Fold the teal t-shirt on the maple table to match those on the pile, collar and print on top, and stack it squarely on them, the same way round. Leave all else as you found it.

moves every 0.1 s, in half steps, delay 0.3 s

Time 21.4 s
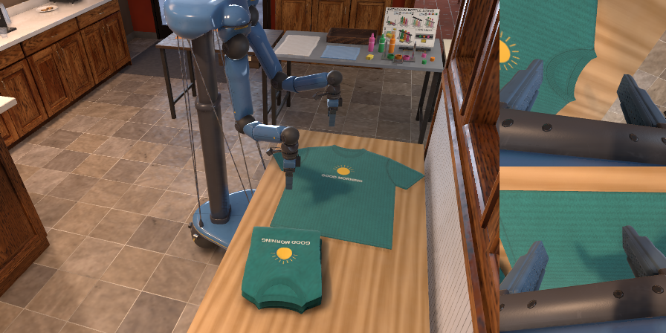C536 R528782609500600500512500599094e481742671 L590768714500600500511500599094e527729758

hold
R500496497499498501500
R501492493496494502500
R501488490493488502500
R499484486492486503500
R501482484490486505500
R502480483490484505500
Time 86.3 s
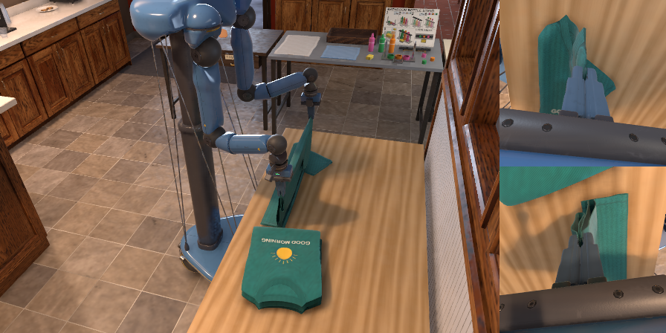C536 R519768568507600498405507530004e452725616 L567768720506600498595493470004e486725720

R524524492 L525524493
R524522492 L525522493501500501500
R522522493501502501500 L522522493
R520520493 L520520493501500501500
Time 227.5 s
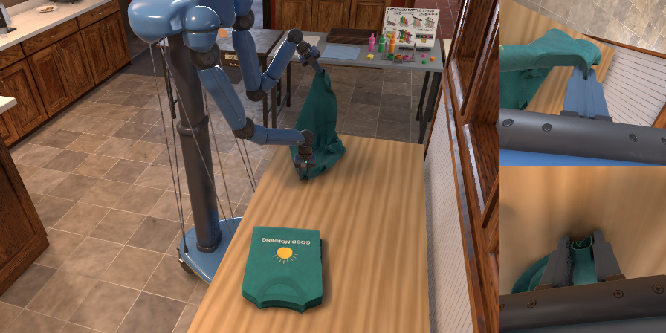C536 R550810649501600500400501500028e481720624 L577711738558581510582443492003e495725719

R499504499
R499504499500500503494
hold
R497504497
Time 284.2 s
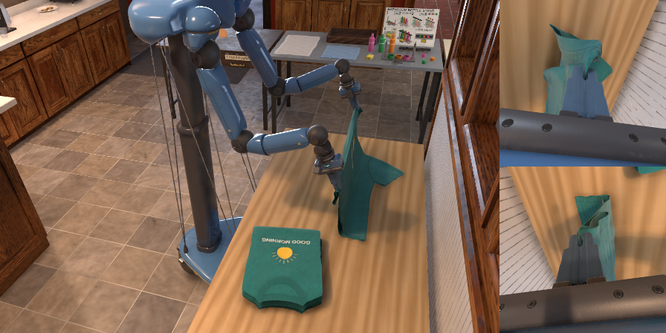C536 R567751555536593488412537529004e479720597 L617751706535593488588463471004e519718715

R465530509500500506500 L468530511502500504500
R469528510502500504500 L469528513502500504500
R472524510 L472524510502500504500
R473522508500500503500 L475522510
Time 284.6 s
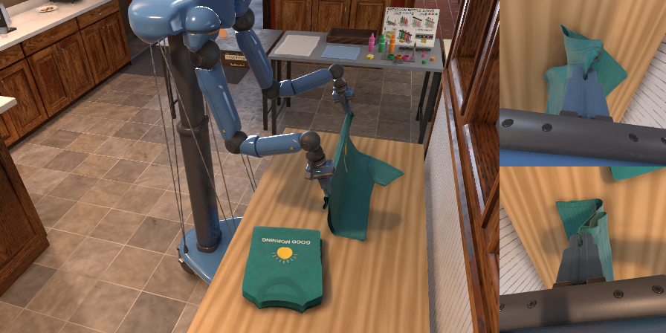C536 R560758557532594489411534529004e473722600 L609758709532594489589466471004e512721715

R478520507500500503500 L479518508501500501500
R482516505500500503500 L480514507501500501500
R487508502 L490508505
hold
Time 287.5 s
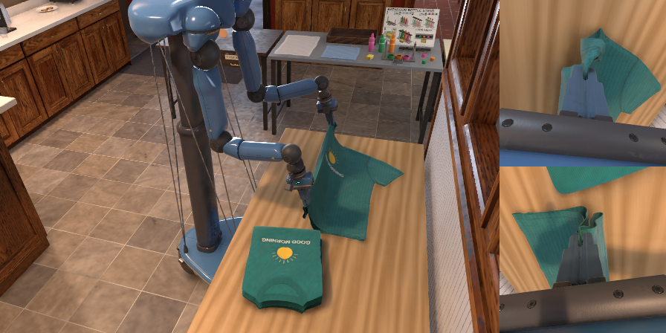C536 R540776564527596491409528530004e456726609 L590776715527596491591472471004e494725716

R455542513500502506500 L457542515
R455544513500500506500 L457544515503500503500
R457546515 L457544515502500504500
R458544513500500503500 L457544515502500504500
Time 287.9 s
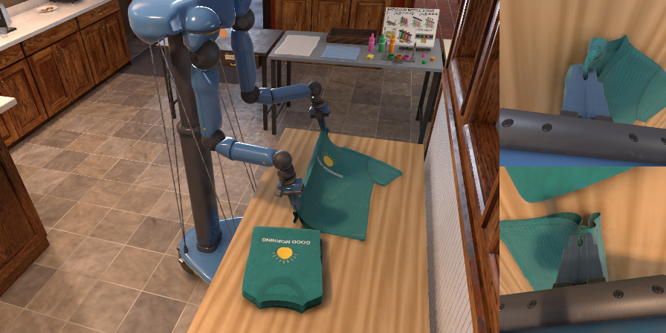C536 R530785567525597492408526531004e448726614 L580785718525597492592474470004e486726716

R459542512502500504500 L458542516502500504500
R459538512502500504500 L460540515502500504500
R459536512499500504500 L461536513502500504500
R462532512499500504500 L464532513503500503500
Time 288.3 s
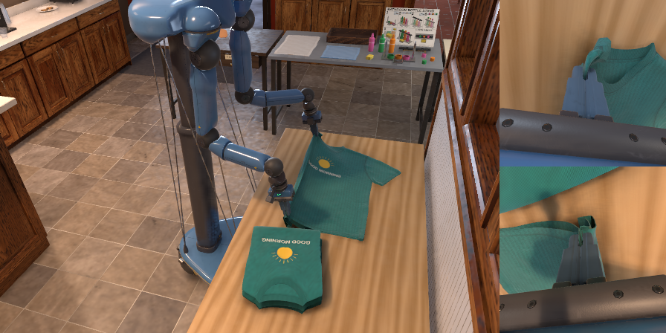C536 R521795570522597493408523531004e442725618 L570795722522597492592477470004e479726715

R465528511502500504500 L465528511503500503500
R466526510502500504500 L468524511502500504500
R472522507500500503500 L471522511502500504500
R475518507500500503500 L476518508
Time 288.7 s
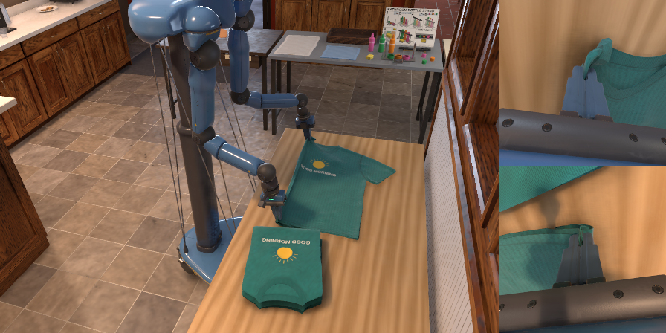C536 R513803573519598494407520531004e438725621 L562803724520598493593479469004e474726714

R480514507500500503500 L480514507503500503500
R489506503500500503500
L497502503
hold
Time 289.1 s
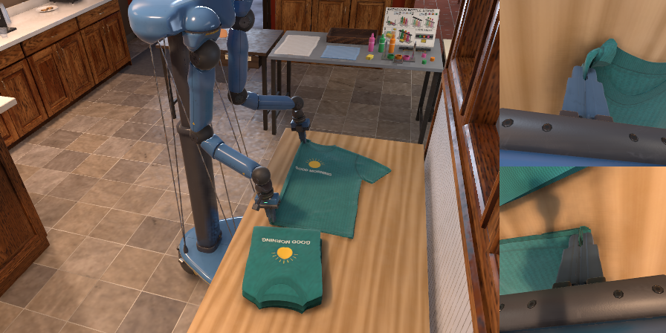C536 R507807575518598494407519531004e436724623 L557807726517598494593482469004e472725713

hold
hold
R499500499500500500512 L500498500500500500512
hold
hold
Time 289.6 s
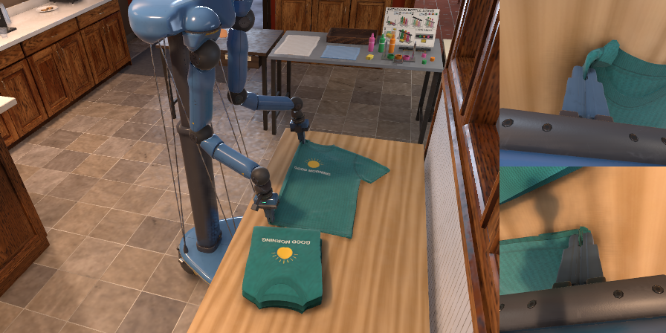C536 R507807575517598494407518531004e436724623 L556807726517598495593482469004e472725713

R500500500
R497500503500500503520 L496500502500500503520
R487498505500500506500 L487498505500500506500
R480494507502500507521 L479494508502500507520
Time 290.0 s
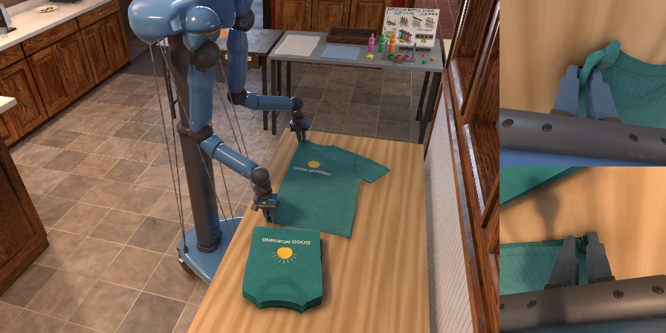C536 R506807575517598494407518531016e436724623 L556807726517598495593482469016e472725713

R478490507503500508500 L476490508503500508500
R479482505503500508510 L479482505503500508510
R482470505503500508500 L485470505503500508500
R490462505503500508500 L490464502503500508500
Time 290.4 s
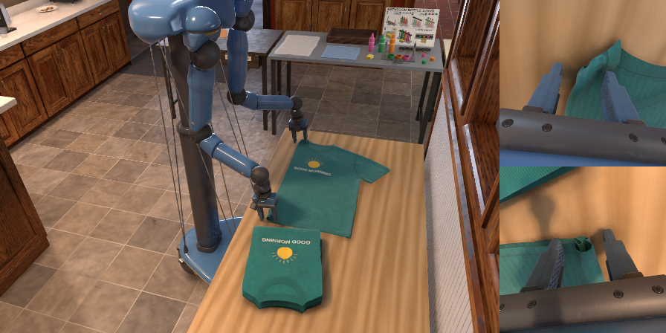C536 R503806576512599496406513531051e435724624 L552806728512599496594487469050e471725712

R501460501502500507500 L499460499502500507500
R511458497502500504500 L510458495500500506500
R525456493502500504500 L524456492502500504500
R535458491502500504500 L533458487502500504500
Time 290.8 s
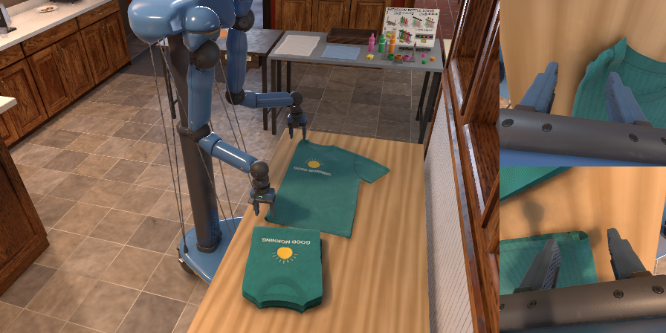C536 R501798577507600498405507531060e434724625 L550798728507600498595493469060e470725712

R539466490 L539466484
R543472488500500503500 L543472483500500503500
R548478487502500504500 L546476482
R553480486 L550480481500500503500
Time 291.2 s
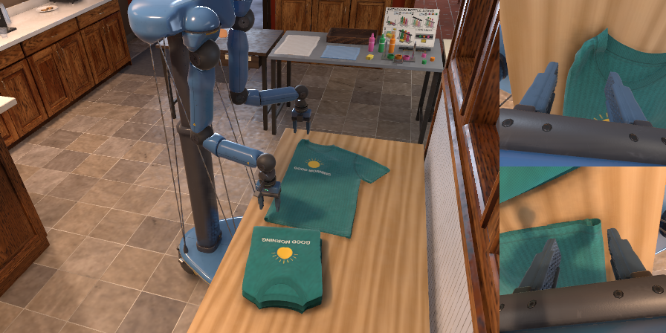C536 R508789575504600498405505531060e439725620 L557789725504600499595496469060e476726714

R556482486501500501500 L554482479502500504500
R557484485 L557482479
R560486485501500501500 L558486478
R562488483 L558488478
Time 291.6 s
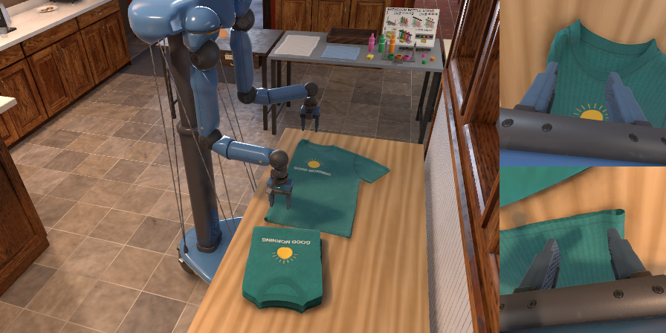C536 R519785572502600499405502531060e449726613 L568785721501600500595499469060e488726716

R560488485 L558490478500500500500
R557492485499500501500 L556492478
R556494486 L554494479500500500500
R553494486 L552494482
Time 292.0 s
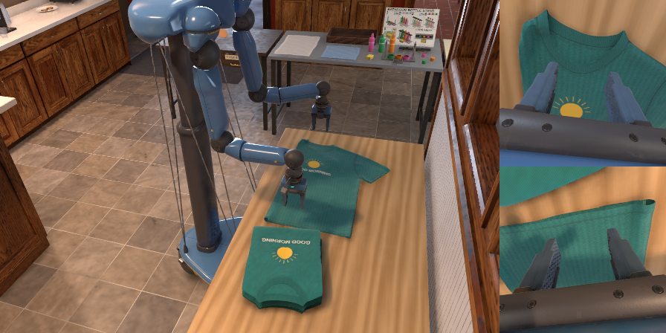C536 R533782568501600500405501531060e462725606 L581782716501600500595499469060e501724715

R552494485501500499500 L549494482
R548496487 L546496482
R545496487 L545496484
R543496488 L542496484
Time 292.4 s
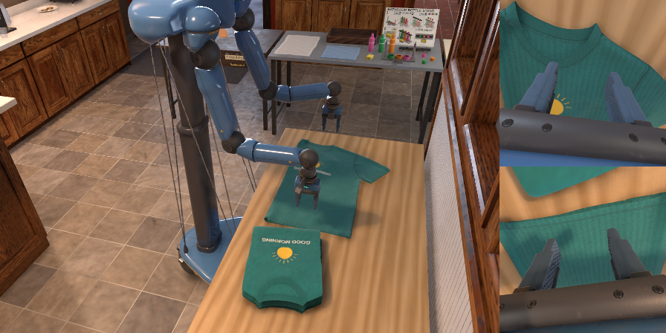C536 R545781565500600500405500531060e473722601 L593781712500600500595500469060e513721714

R541498488 L538498486
R536498490 L535498489
R532498492 L532498489
R528498493 L528498490
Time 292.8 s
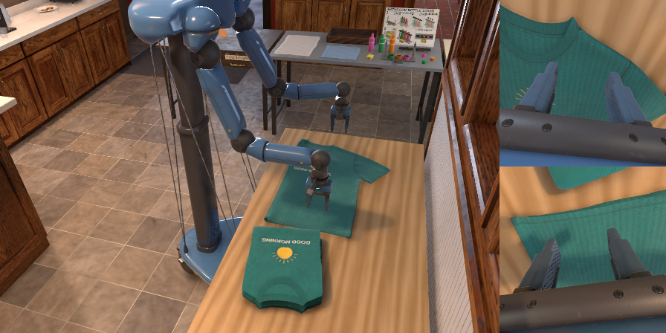C536 R555781562500600500405500531060e483719597 L603780708500600500595500469060e523717713

R524498492 L524498492
R518498495 L517498494
L508498497
L501500499
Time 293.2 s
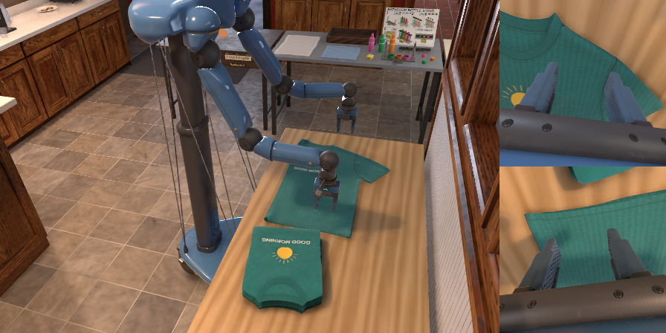C536 R562780560501600500405501531060e489715594 L609780706500600500595500469060e529713712

R500498500
hold
R500502500 L500502500
R499514499e500514500 L500514500e500512500
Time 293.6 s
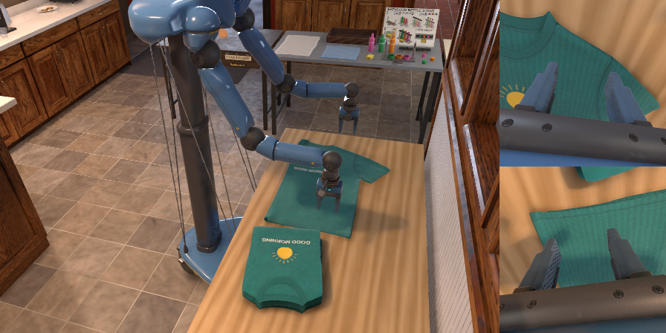C536 R563780560501600500405501531060e490715594 L610780705500600500595500469060e531712712

R499530499e500530500 L500530500e500530500
R500544500e500540500 L500542500e500540500
R501550501e501540501 L500550500e503540500
R500544500e500540500 L500544500e501540501
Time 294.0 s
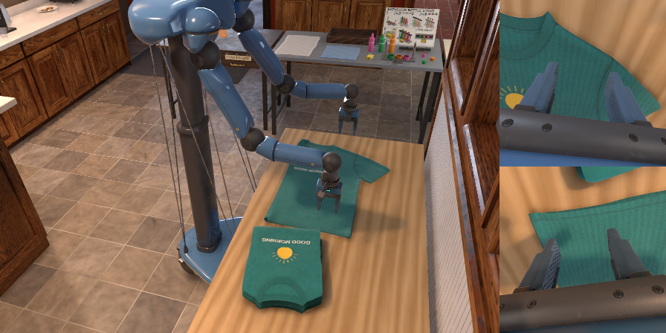C536 R562784560501600500405501531060e490718594 L610784706501600500595499469060e531715712

R500540500e500540500 L500540500e500540500
R499536501e500540500 L499536501e500540500
R499526501e499540501 L497526500e499540501
Re499524501 Le500526500
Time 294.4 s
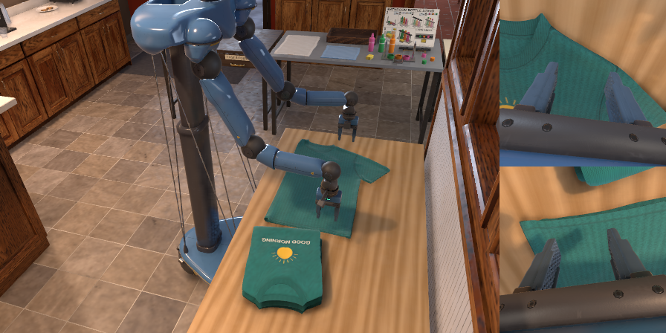C536 R563794560501600500405501531060e490727594 L610794705501600500595499469060e531724712

L500500500
hold
hold
hold
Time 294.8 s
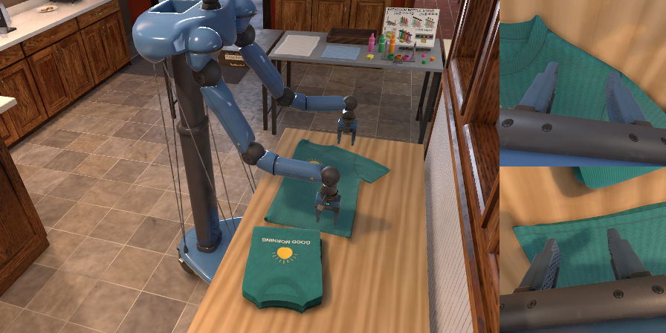C536 R563798560501600500405501531060e490732594 L610798705501600500595499469060e531730712

R500508500 L500508500
R500516500 L500516497
R500520503 L501520496
R499524504 L501524496
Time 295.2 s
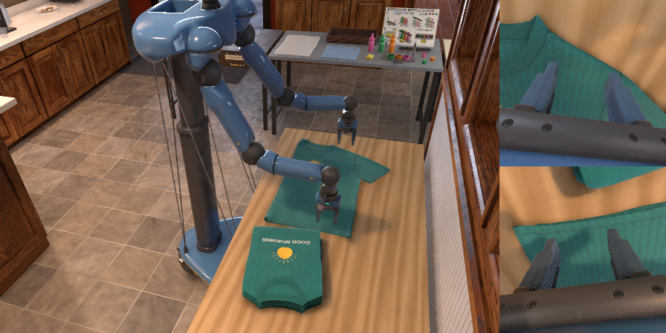C536 R563798560501600500405501531060e490732594 L610798706501600500595499469060e531730712

R499526504 L500526497
R499526504 L500526497
R500522503500500503500 L500522497
R500518503 L500518497500500503500
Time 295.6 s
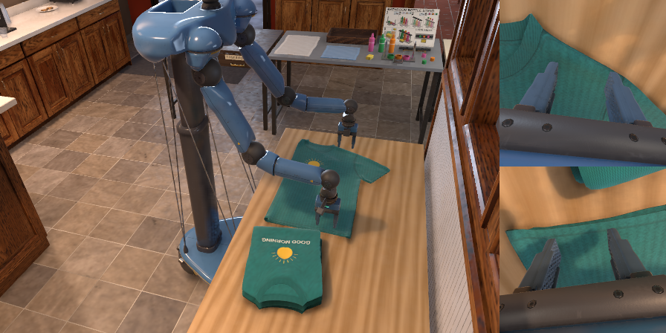C536 R563804561501600500405501531060e490732594 L610804705500600500595500469060e532729711

R500516500500500500500 L501516499
R500516500 L503516500500500500500
R500512500 L500514500
R500508500 L499508501
